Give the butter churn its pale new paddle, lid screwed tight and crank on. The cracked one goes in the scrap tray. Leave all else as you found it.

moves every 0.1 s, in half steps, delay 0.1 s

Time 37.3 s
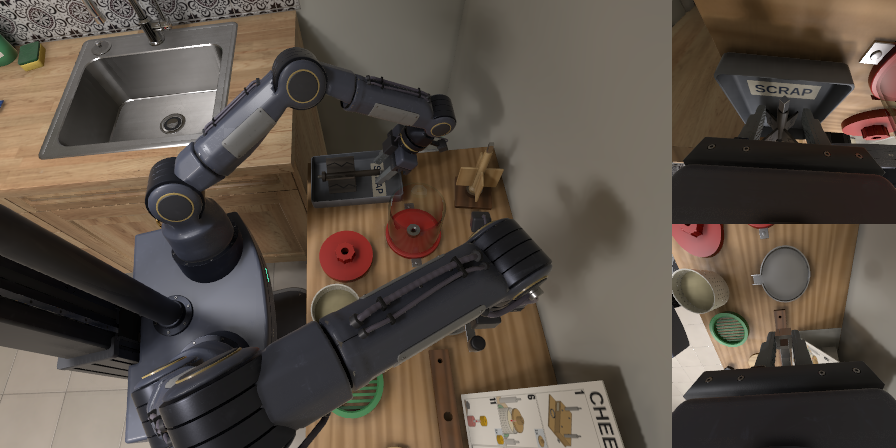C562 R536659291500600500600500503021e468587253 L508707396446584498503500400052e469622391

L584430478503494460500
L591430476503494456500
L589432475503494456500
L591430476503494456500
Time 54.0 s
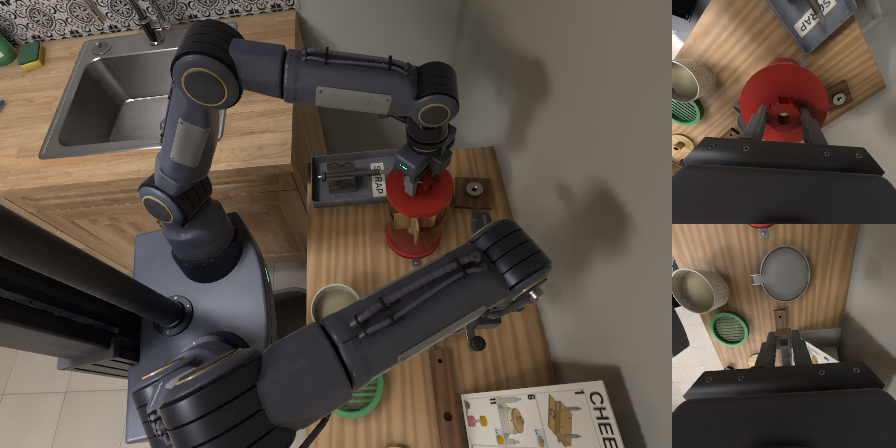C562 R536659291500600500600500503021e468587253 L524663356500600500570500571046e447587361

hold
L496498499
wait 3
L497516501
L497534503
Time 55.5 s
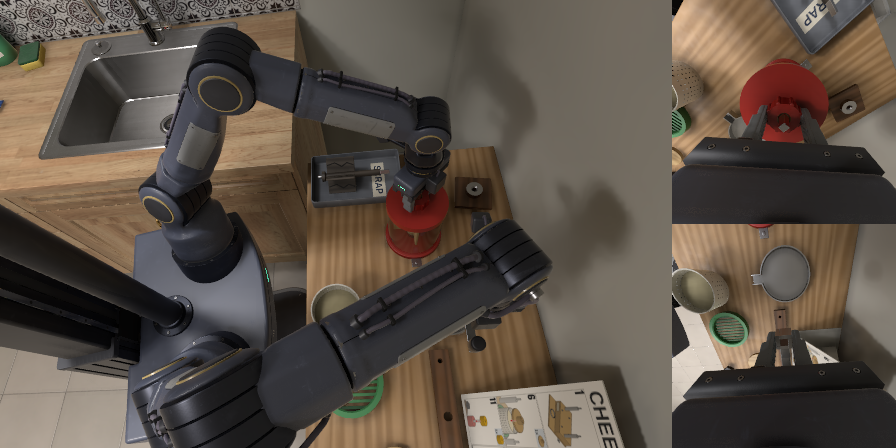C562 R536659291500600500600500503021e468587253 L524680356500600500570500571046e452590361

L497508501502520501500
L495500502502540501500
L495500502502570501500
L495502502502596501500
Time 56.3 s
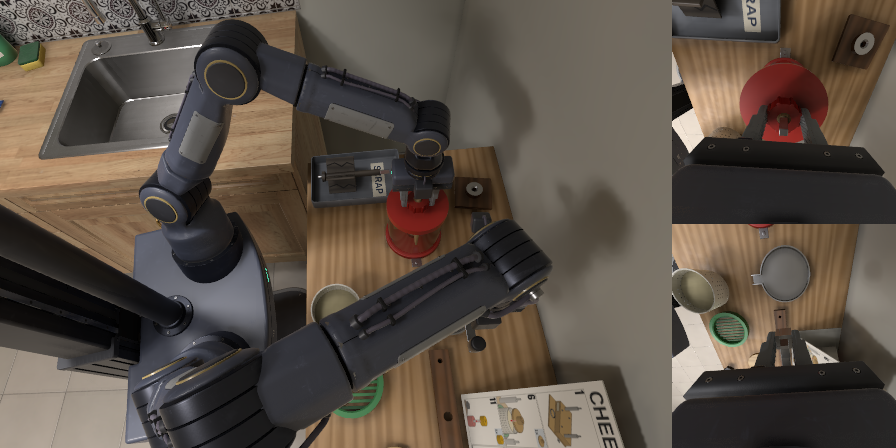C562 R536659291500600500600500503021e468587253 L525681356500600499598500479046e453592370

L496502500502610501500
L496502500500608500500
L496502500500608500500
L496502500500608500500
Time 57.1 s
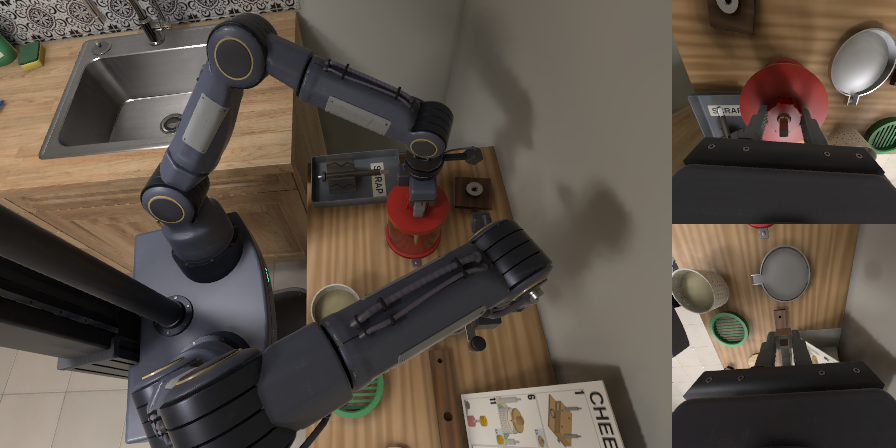C562 R536659291500600500600500503021e468587253 L525681355500600500473500404046e454596380

L495500502500610500500e508520529
L496500500500606500500
L497500501500608500500
L497500501500608500500
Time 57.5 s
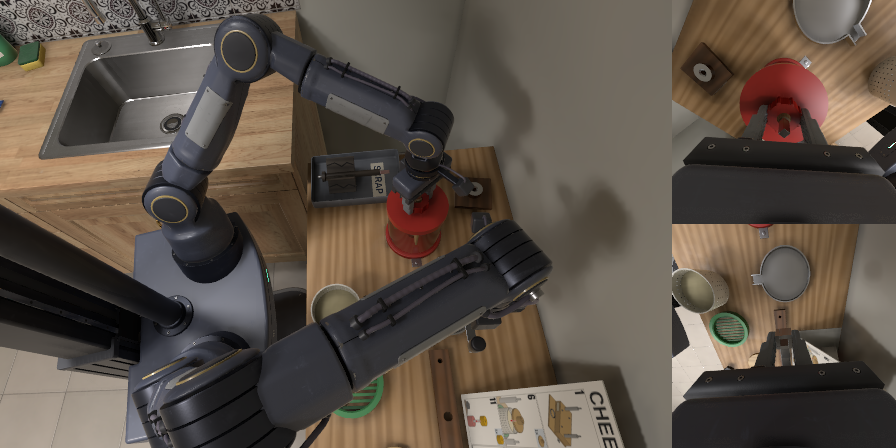C562 R536659291500600500600500503021e468587253 L525682355500600499411500454046e455600386

L497500501501606498500
L497500501501606498500
L497500501501606498500
L497500501501604498500
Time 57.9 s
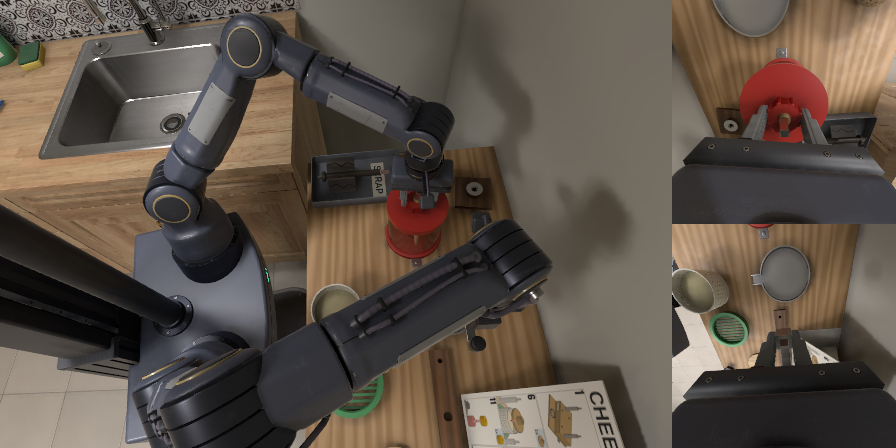C562 R536659291500600500600500503021e468587253 L524682355500600499405500532046e456603390

L497500501501592498500e509520521
L497500501501570498500
L497500501501538498500
hold
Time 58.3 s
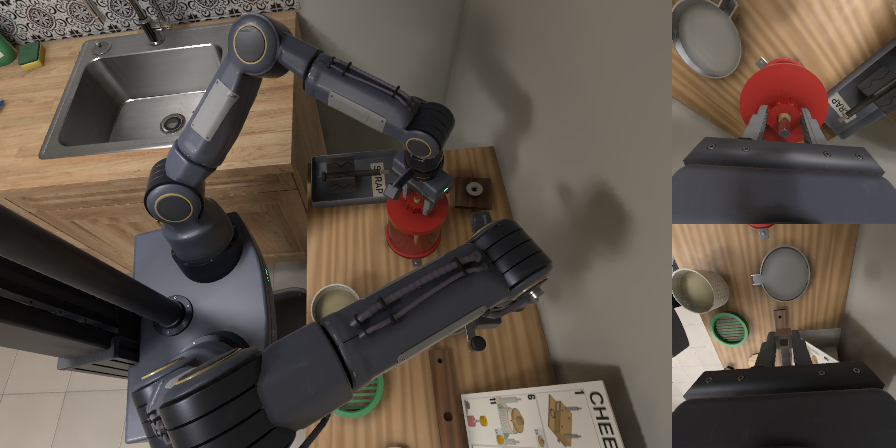C562 R536659291500600500600500503021e468587253 L524682355500600499440500580046e457606393

hold
hold
L498498499500500500500
hold
hold
hold
L497498501500500500516
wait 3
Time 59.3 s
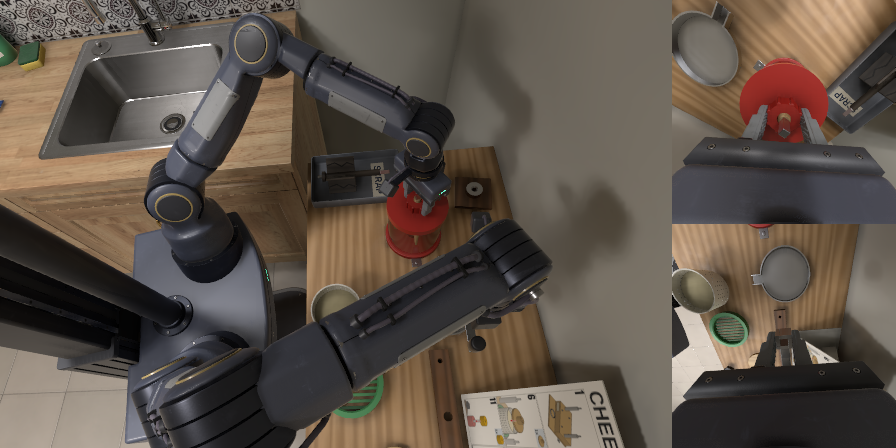C562 R536659291500600500600500503021e468587253 L524682355500600499443500582046e457606393

hold
hold
L498500499501488498500
L498500499501464498500
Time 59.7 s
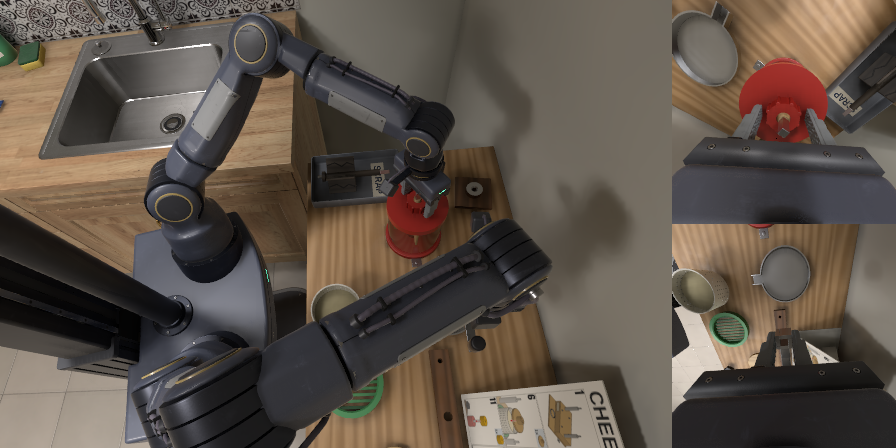C562 R536659291500600500600500503021e468587253 L524682356500600500442500581062e457606393

L498500499500438500500
L498500499500416500500
L498498499500404500500
L498498499500400500500
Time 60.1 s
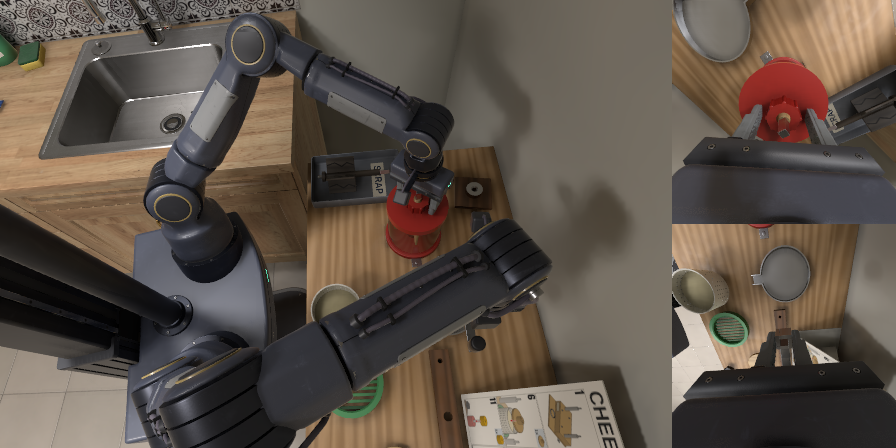C562 R536659291500600500600500503021e468587253 L524682356500600500409500542062e456603389

L498498499500400500500
L498498499501396498500
L497498501501398498500
L498498499498400499500e499492487
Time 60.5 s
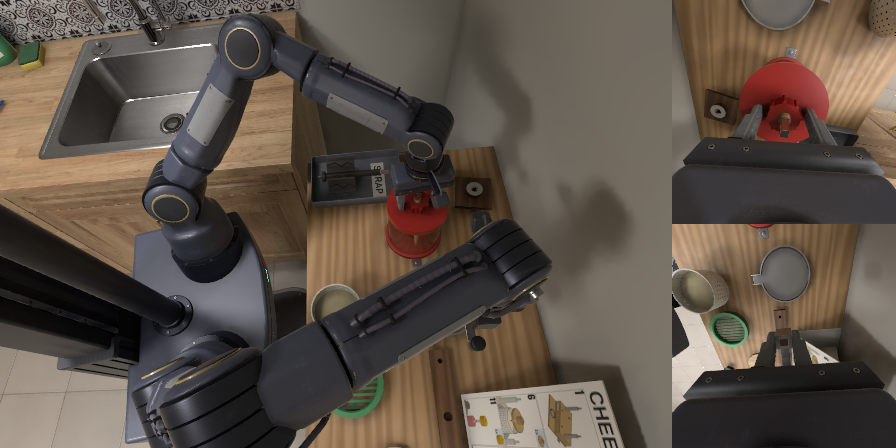C562 R536659291500600500600500503021e468587253 L524682356500600500406500467062e455599385

L498498499498400499500
L497498501500396500500
L496498499500398500500
L498498499500398500500
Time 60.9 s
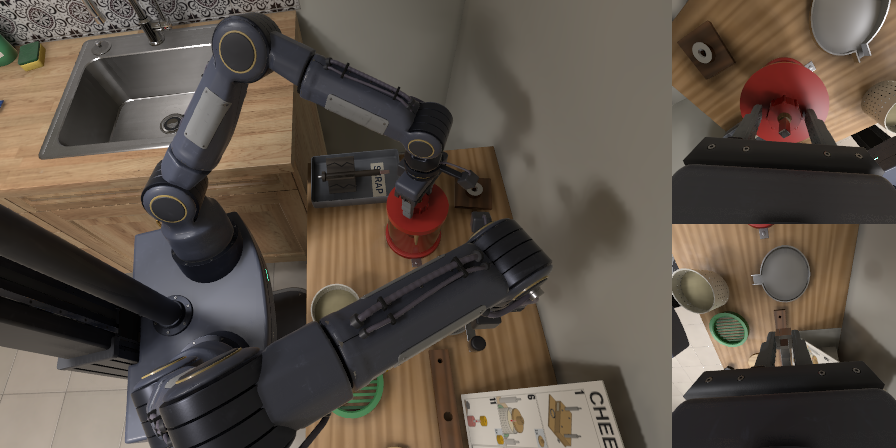C562 R536659291500600500600500503021e468587253 L524682356500600500455500411062e454597381

L497498501500398500500
L497498501500398500500
L498498499500398500500
L498498499501400498500
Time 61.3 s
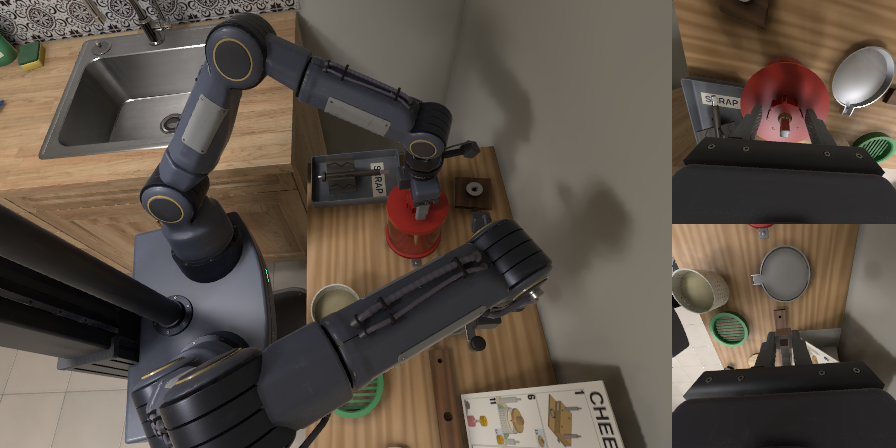C562 R536659291500600500600500503021e468587253 L524682356500600500529500404062e454594375

L497498501501400498500
L497498501500398500500
L498498499498398499500e500498483
L498498499500396500500
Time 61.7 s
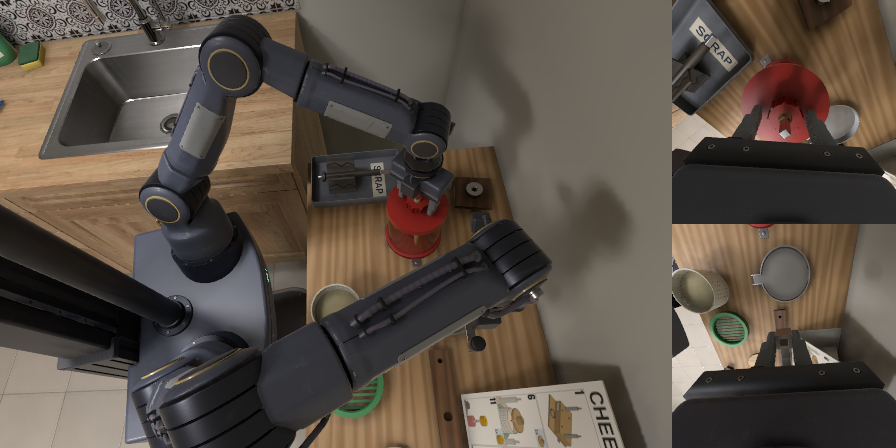C562 R536659291500600500600500503021e468587253 L524682356500600500587500451062e453592370

L497498501500398500500
L498498499501398498500
L498498499501404498500
L496498500500418500500
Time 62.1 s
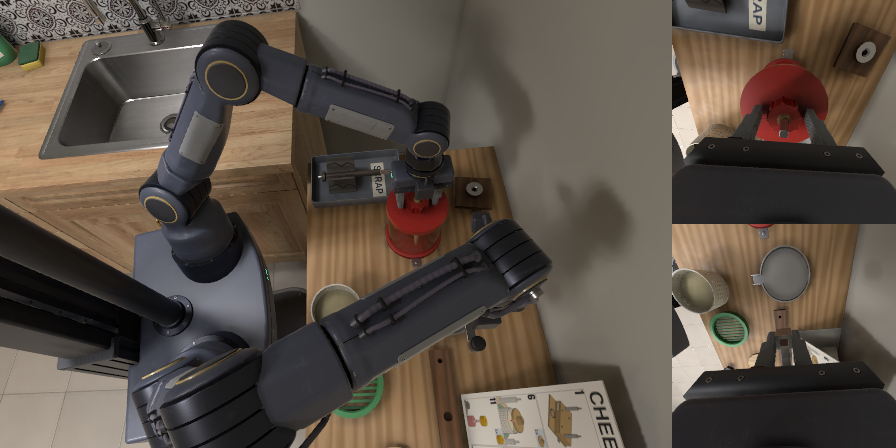C562 R536659291500600500600500503021e468587253 L524682356500600500597500525062e453591364

L497498501500440500500
L497500501500472500500
hold
L497498501500500500500
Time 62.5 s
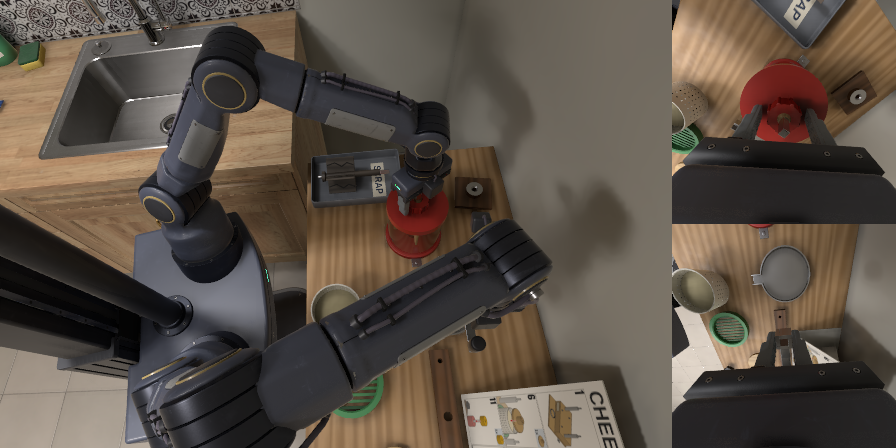C562 R536659291500600500600500503021e468587253 L524682356500600500582500558062e453591362

hold
L498498499500500500460
L498498499500500500460
L498500499500500500460
hold
L497498501
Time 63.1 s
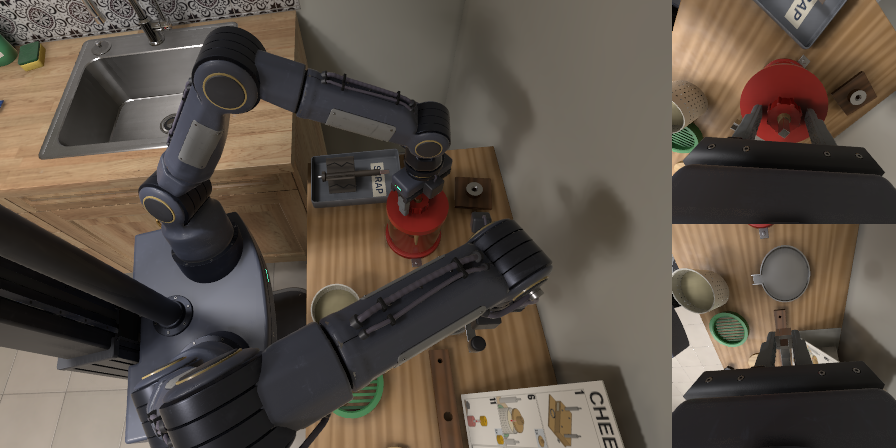C562 R536659291500600500600500503021e468587253 L524682356500600500582500558049e453591362

L497498501500500500460
L497498501500500500490
L497498501500500500490
L497498501500508500490
L497498501500526500500
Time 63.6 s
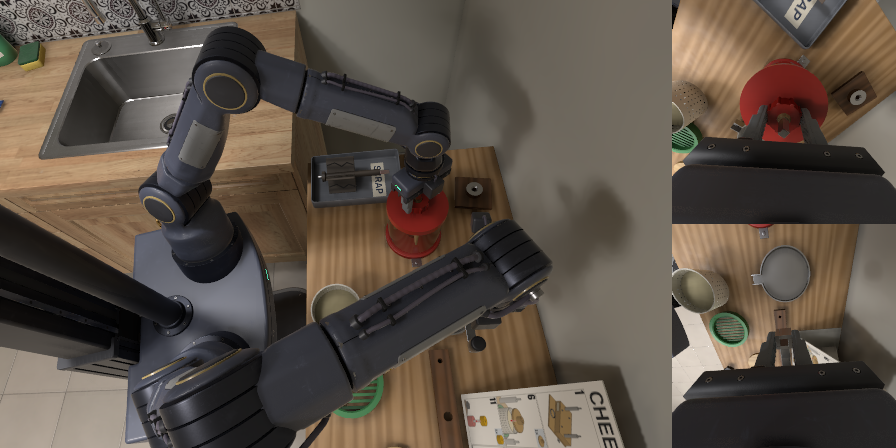C562 R536659291500600500600500503021e468587253 L524682356500600500583500556046e453591362

L497498501500548500500
L497498501500574500500
L497498501500594500500
L496498500500598500500
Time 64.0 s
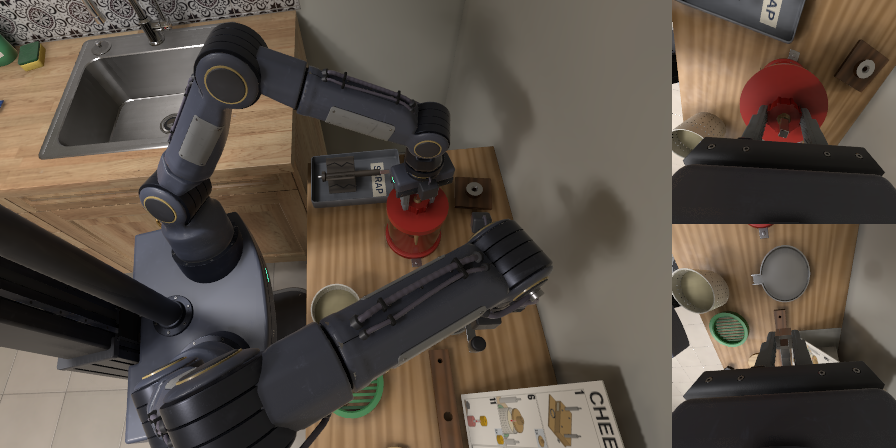C562 R536659291500600500600500503021e468587253 L525682356500600500600500507046e453592366

L496496500500598500500
L496496500500600500500
L496496500500600500500e506510533
L496496500500600500500
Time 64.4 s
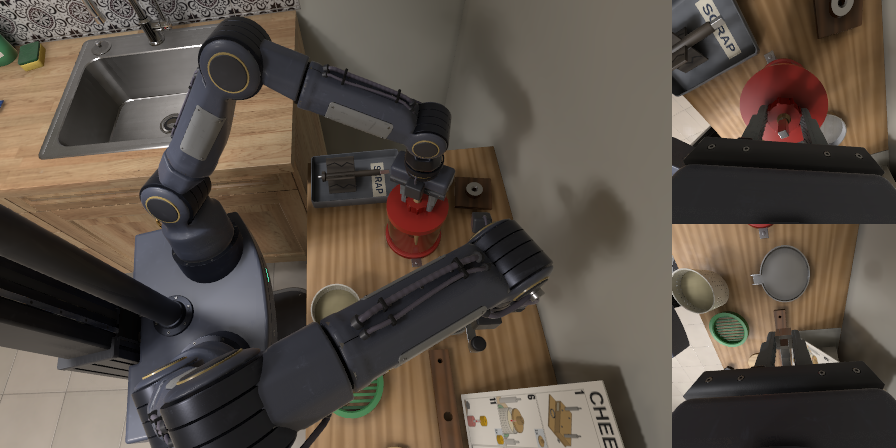C562 R536659291500600500600500503021e468587253 L525682356500600500578500437046e453593372

L496496500500600500500
L496496500500600500500
L496496500500600500500
L496496500500598500500
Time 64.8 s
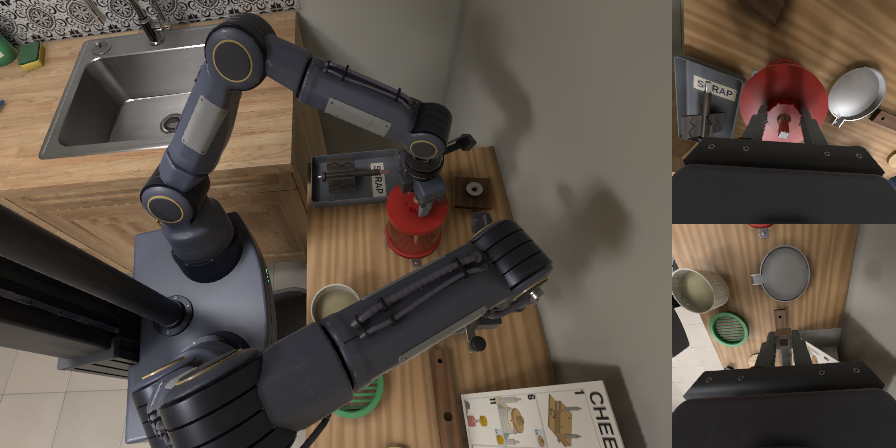C562 R536659291500600500600500503021e468587253 L525682355501600500514500401046e454595378

L496496500502602501500
L495496502502602501500
L495496502502602501500
L495496502502598501500
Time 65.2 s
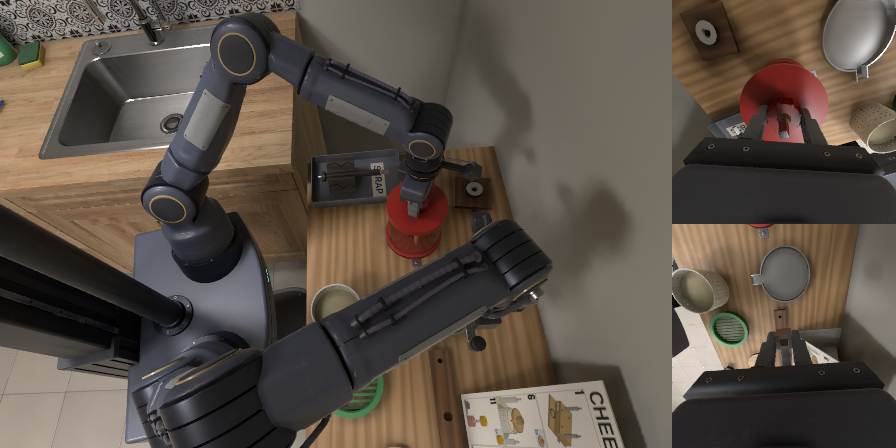C562 R536659291500600500600500503021e468587253 L525682355501600499441500419046e455597382

L495496502502600501500
L497496503502602501500e508520523
L497496503502602501500
L497496503503598499500
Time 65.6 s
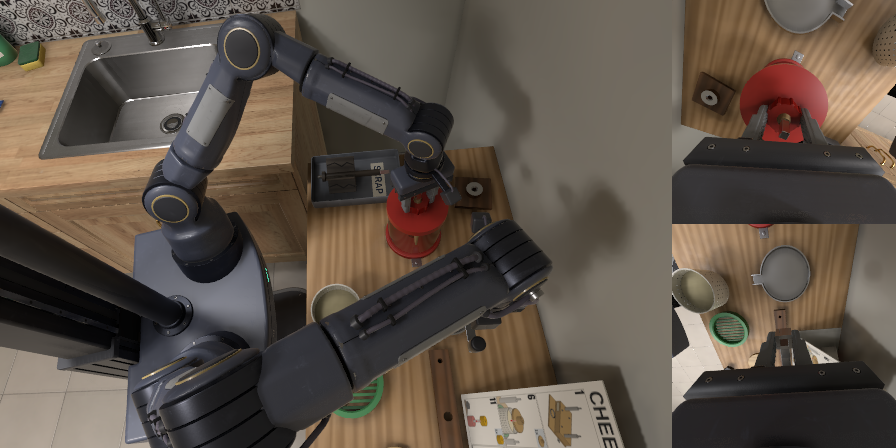C562 R536659291500600500600500503021e468587253 L524682355500600499402500481046e456601387

L497496503503598499500
L497496503503590499500
L499496504503576499500
L499496502503562499500
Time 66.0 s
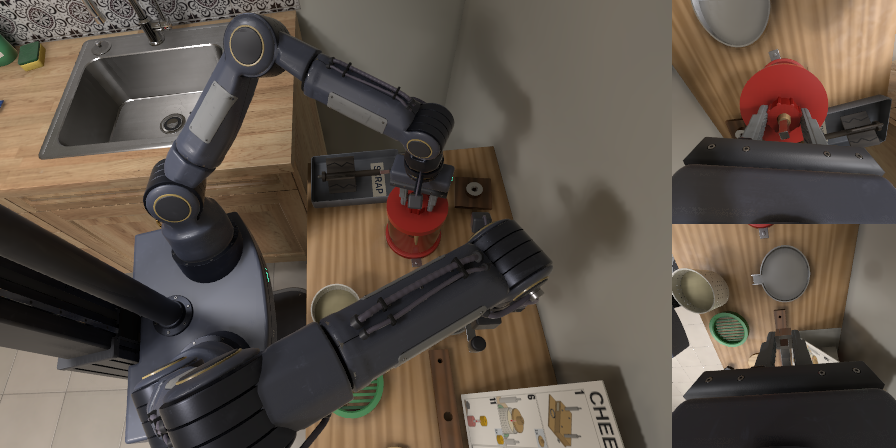C562 R536659291500600500600500503021e468587253 L524682355500600499411500546046e456604390

L499496502503552499500
L499496502503542499500
L499496502501532498500
L499496502501522498500
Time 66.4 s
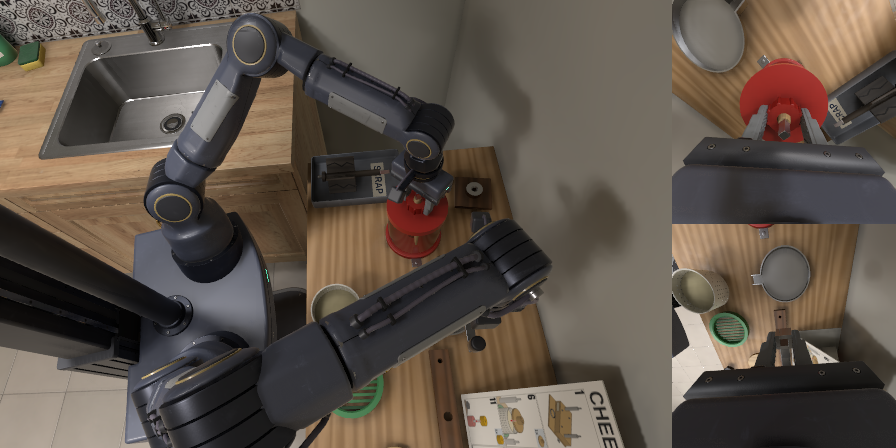C562 R536659291500600500600500503021e468587253 L524683355500600499430500572046e457605392

L499494502501516498500
hold
L498498499500498500500
hold
hold
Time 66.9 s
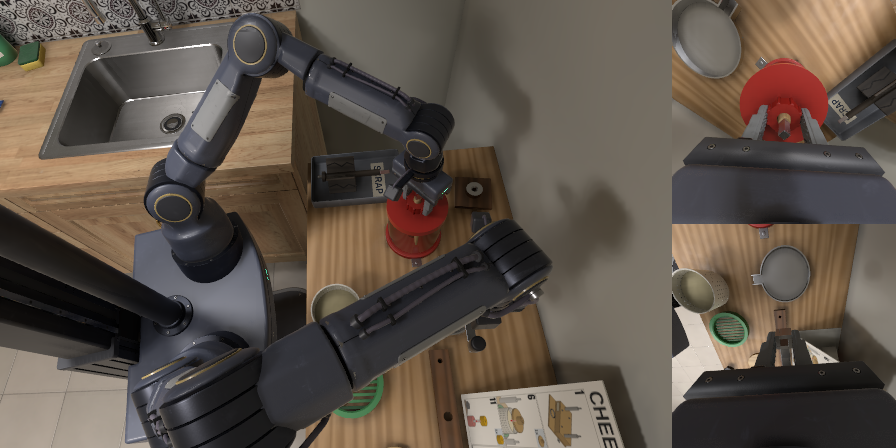C562 R536659291500600500600500503021e468587253 L524683355500600499433500574046e457605392

hold
hold
L497498501500498500524
hold
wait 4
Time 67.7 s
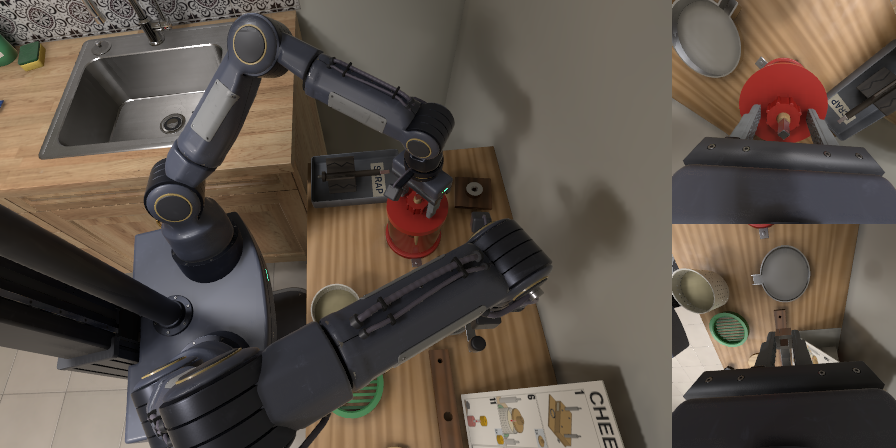C562 R536659291500600500600500503021e468587253 L524682356500600499432500574070e457605392

L499490497
L498468499
R497498507 L496442499
R493498527 L496416499
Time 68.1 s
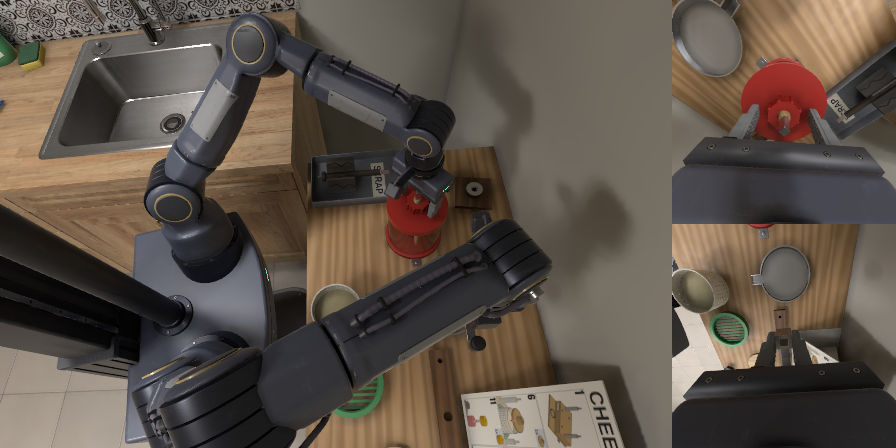C562 R536659291500600500600500503021e468587253 L524678355500600499432500574070e455603391

R487498553 L494406509500498500500
R483496579 L484418528500490500500
R480498600 L472440554500480500500
R480498608 L457466580500470500500
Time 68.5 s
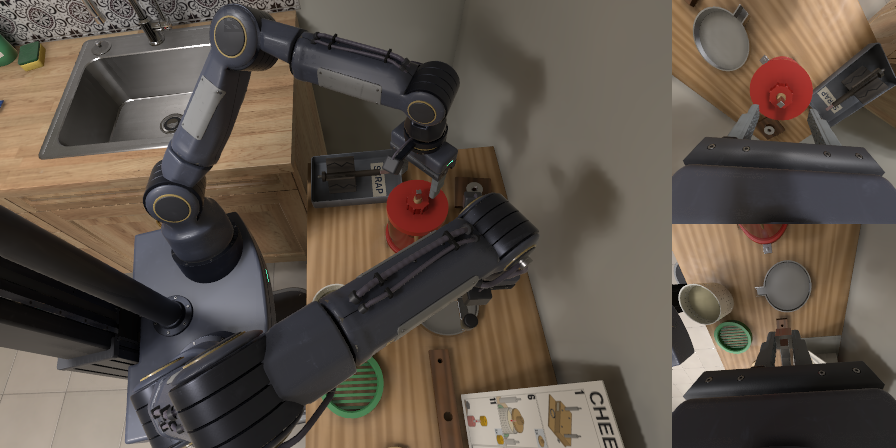C562 R533659305500600500600500503021e470588261 L522660359500600499429500570070e448597392

R480498610 L448482598502464501500
R478498614 L444486607502462501500
R480498610 L446488603500462500500
R479498612 L445486605500460500500
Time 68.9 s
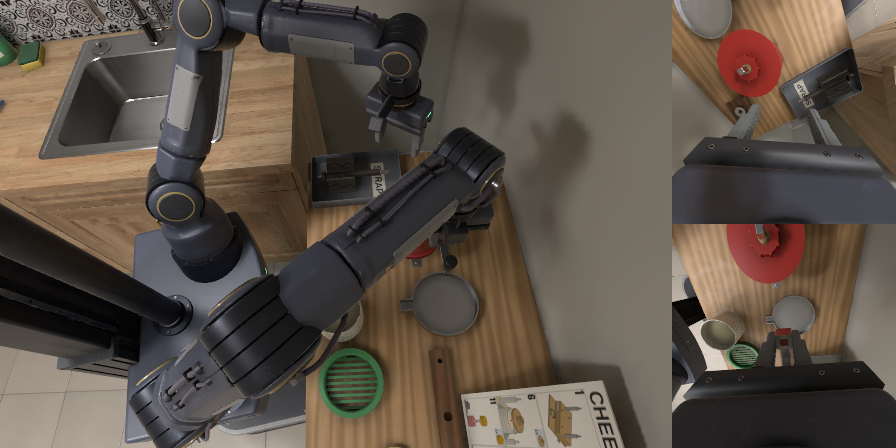C562 R529659329500600500600500503021e473593277 L512656381500600500413500548070e433591398

R480498604 L447488601500462500500
R480502593 L450488594500464500500
R484508573 L457490580502470501500
R490520548 L467490560502478501500
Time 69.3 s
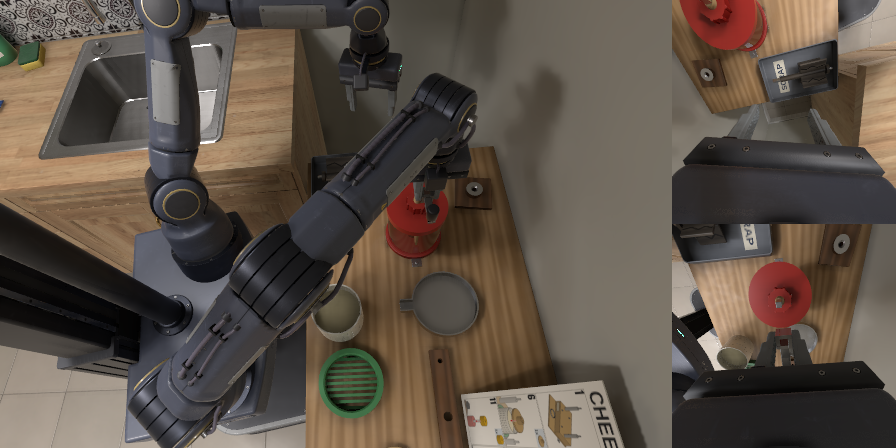C562 R525659351500600500600500503021e474601293 L501654402501600499402501522070e421587400

R496530522 L479492537502486501500
R499532504
R499526497 L496498500500498500500
R499512497
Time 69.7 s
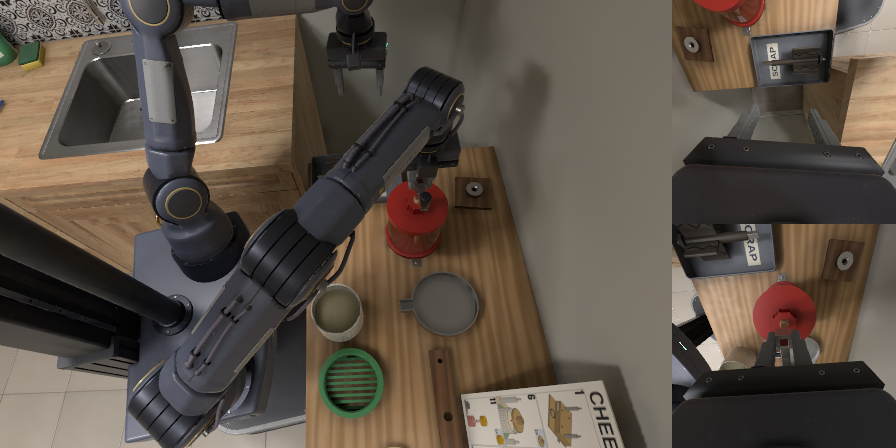C562 R524666356500600500600500503021e475604295 L497653410500600500401500513070e419587400

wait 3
R499498497
hold
R500498496 L500498496
hold
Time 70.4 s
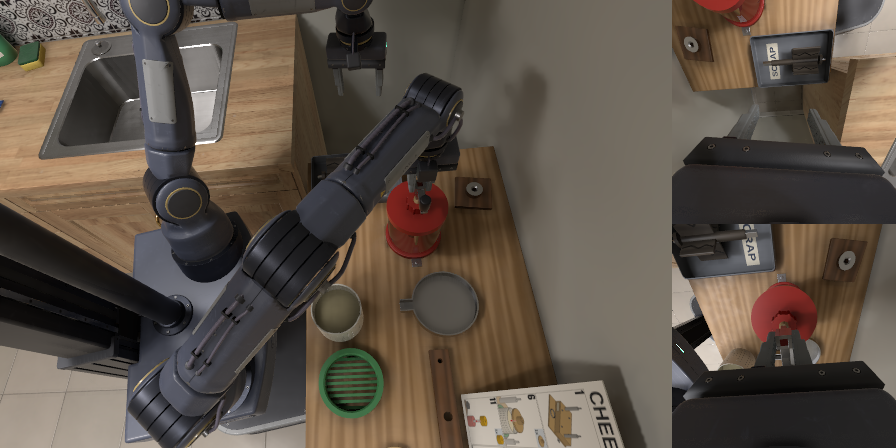C562 R524667356500600500600500503021e475604295 L497653410500600500401500513070e419587400

hold
hold
R497500497 L497498497
R497504497
R497506497
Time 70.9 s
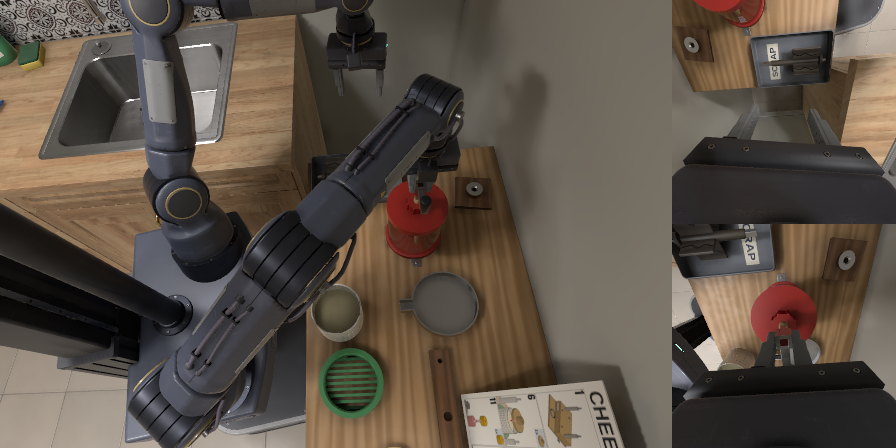C562 R524667356500600500600500503021e475604294 L497653409500600500401500513070e419587400

R499508497 L499498497
R499508497
R497508497
R497508497
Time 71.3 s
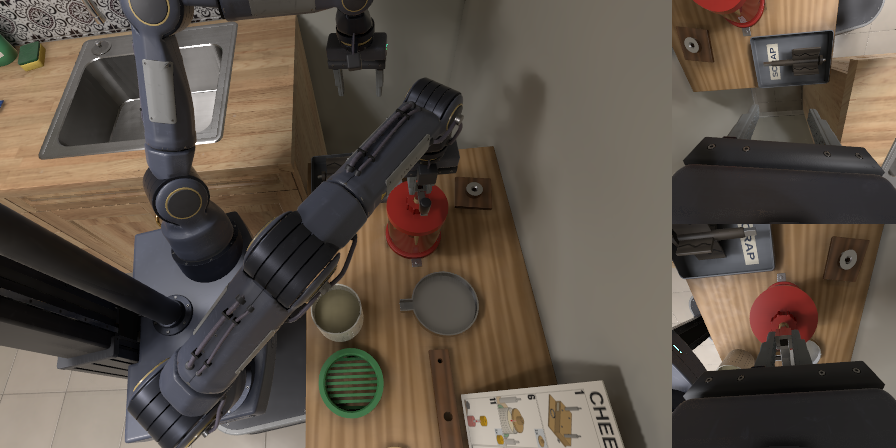C562 R524669356500600500600500503021e476604294 L497653409500600500401500513070e419587400

R499506497
R499508497
R497508497
R497508497
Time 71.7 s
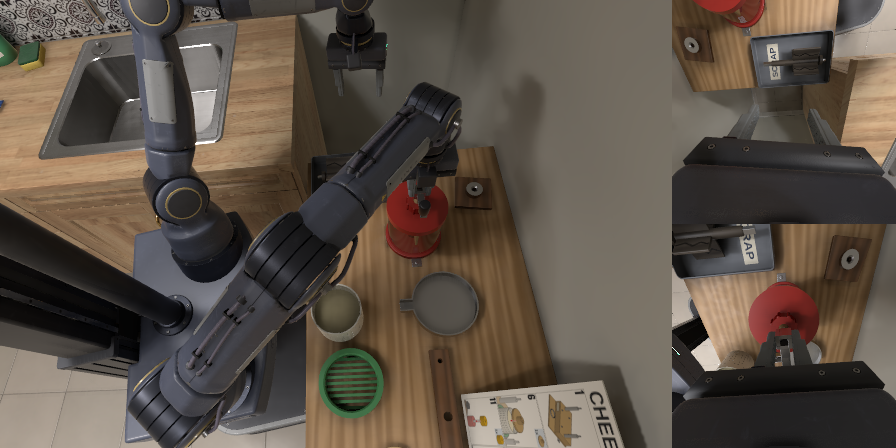C562 R524671356500600500600500503021e476604294 L497653409500600500401500513070e419587400

R499508497
R499508497
R499506497
R499508497
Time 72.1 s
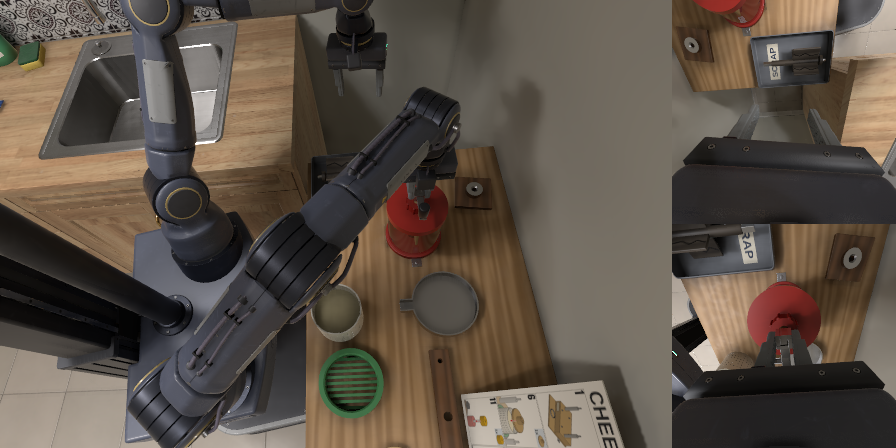C562 R524673356500600500600500503021e476605294 L497653409500600500401500513070e419587400

hold
hold
hold
R496504499
hold
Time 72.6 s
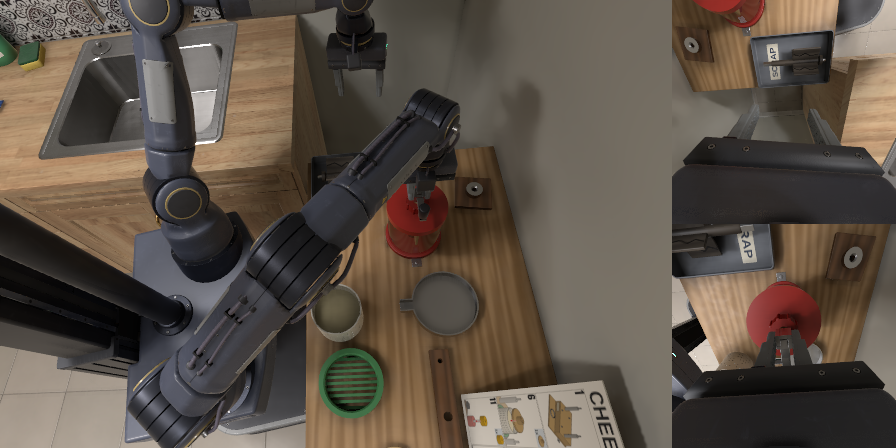C562 R524674356500600500600500503021e476605295 L497653409500600500401500513070e419587400

R498506499
hold
hold
hold
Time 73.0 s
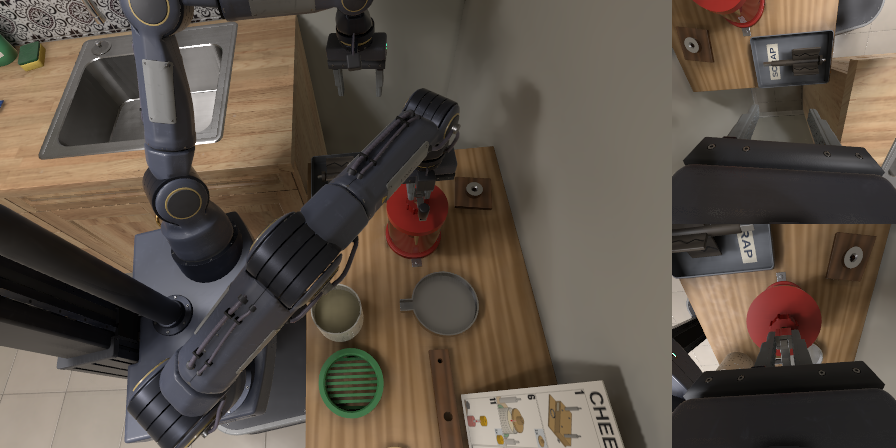C562 R524674356500600499600500503021e476605295 L497653409500600500401500513070e419587400

R499498497500500500500
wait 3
R497498497500500500540
R499498497500500500540
R499498497500500500540
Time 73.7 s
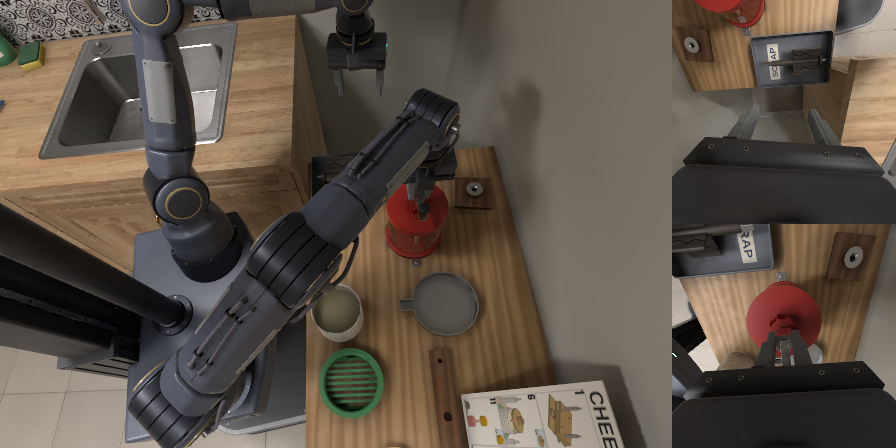C562 R524674356500600499600500503024e476605295 L497653409500600500401500513070e419587400

R499498497500500500539
hold
hold
hold
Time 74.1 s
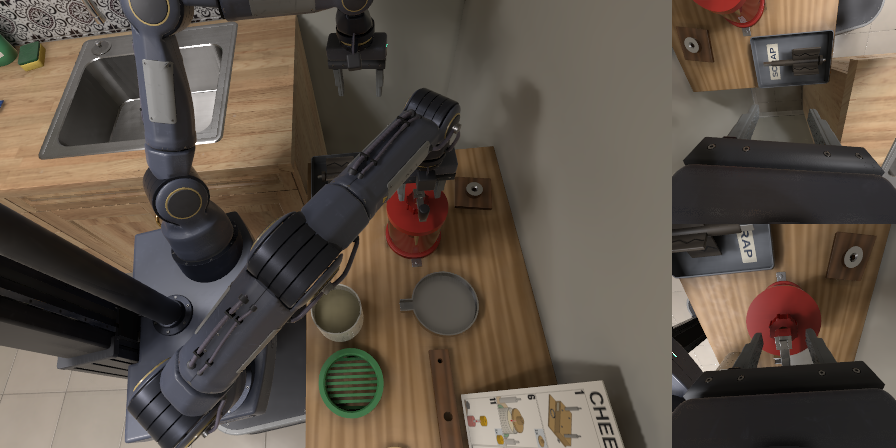C562 R524674356500600499600500503062e476605295 L497653409500600500401500513070e419587400

hold
hold
R496484499
R496464499503500499500
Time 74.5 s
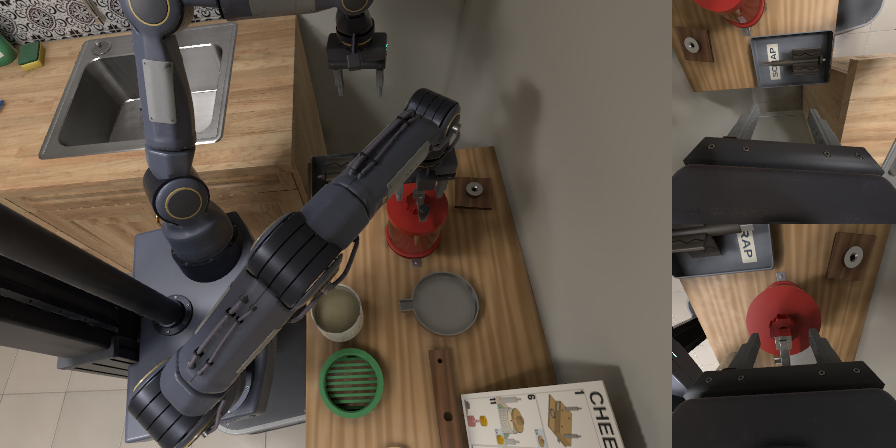C562 R524674356500600499600500503070e476605295 L497653409500600500401500513070e419587400

R497434497
R499412493
R501418475
R506440448
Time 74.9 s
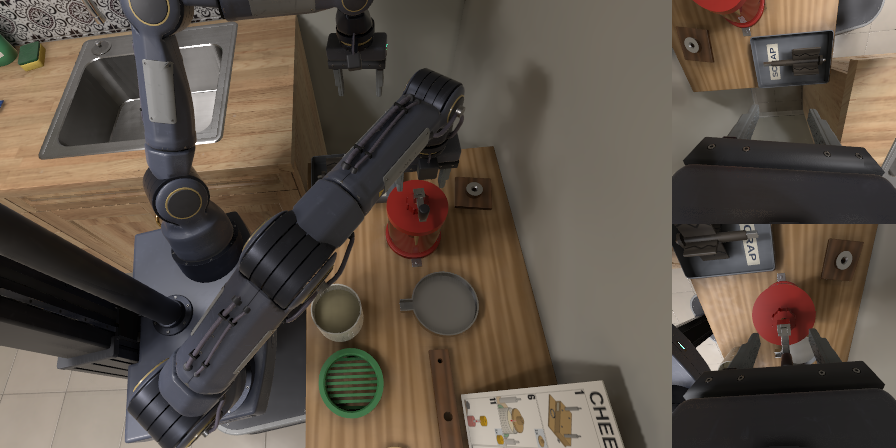C562 R524659355500600501600500503070e474601293 L497653409500600500401500513070e419587400

R514466417
R516486395
R520492381
R518492380
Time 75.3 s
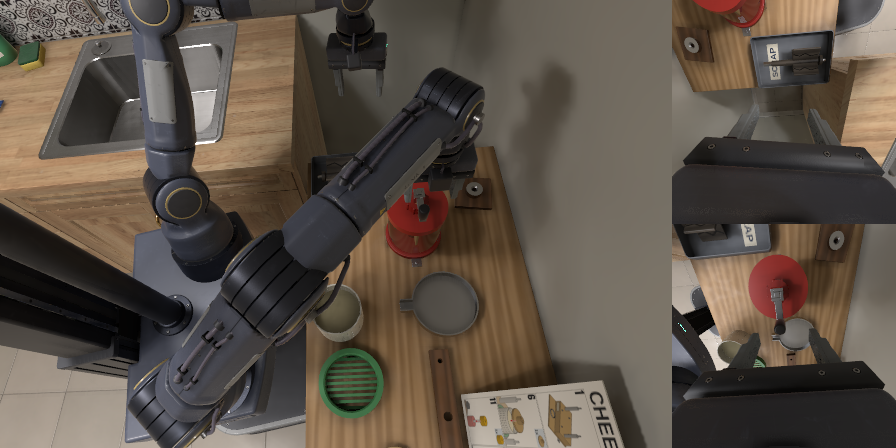C562 R528653336500600501600500503070e472593277 L497653409500600500401500513070e419587400

R517492382
R515494392
R513496413
R509496439
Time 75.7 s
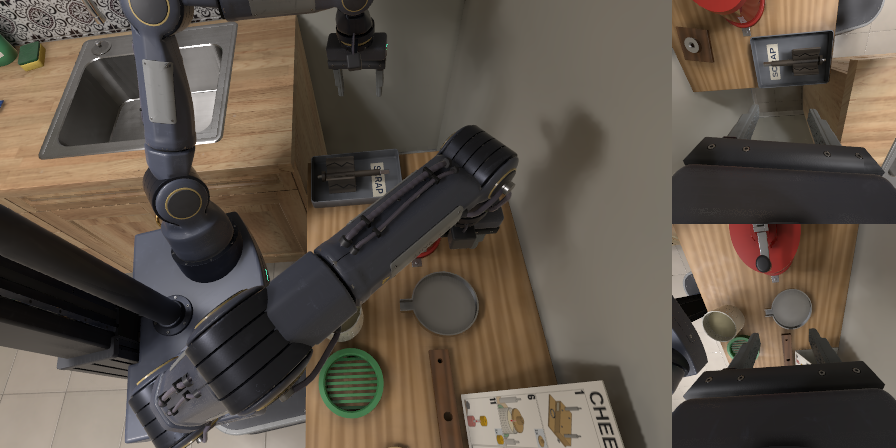C562 R532652313500600501600500503070e470588263 L497653409500600500401500513070e419587400

R503498465
hold
R499498497
hold
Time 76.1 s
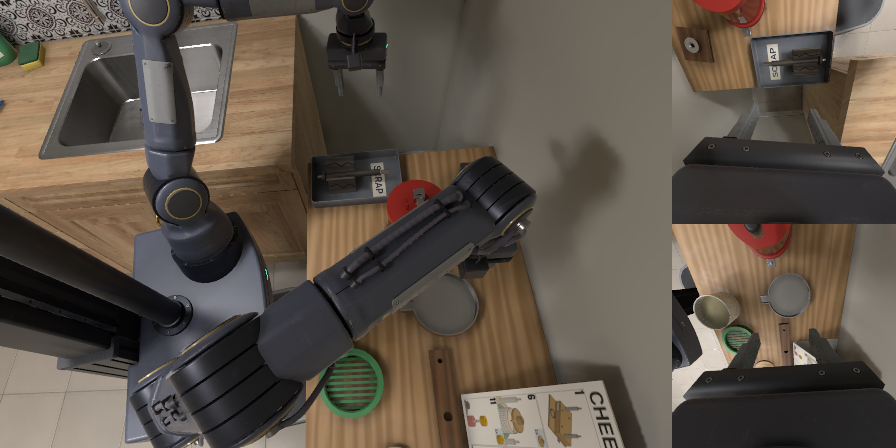C562 R533651306500600501600500503070e469587260 L497653409500600500401500513070e419587400

hold
hold
hold
hold
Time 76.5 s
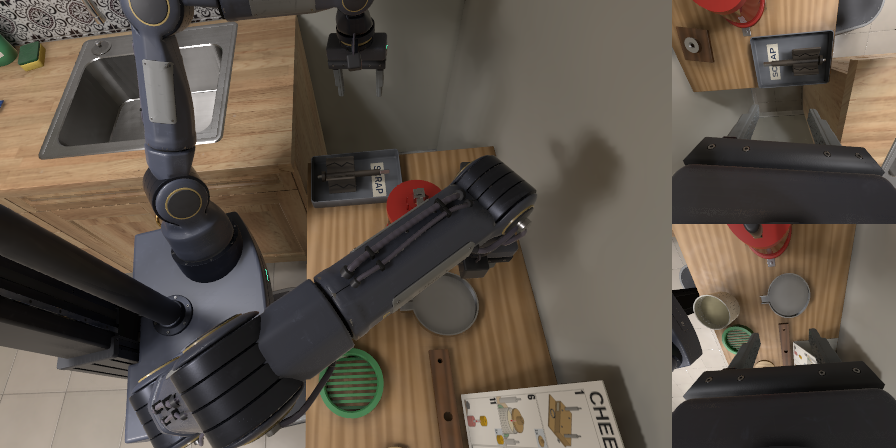C562 R533651306500600500600500503070e469588260 L497653409500600500401500513070e419587400

hold
hold
hold
hold
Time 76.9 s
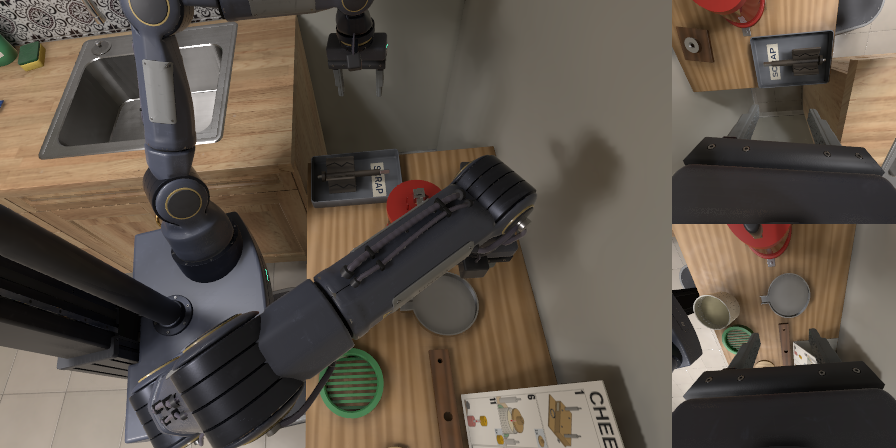C562 R533651307500600500600500503070e469588260 L497653409500600500401500513070e419587400

done
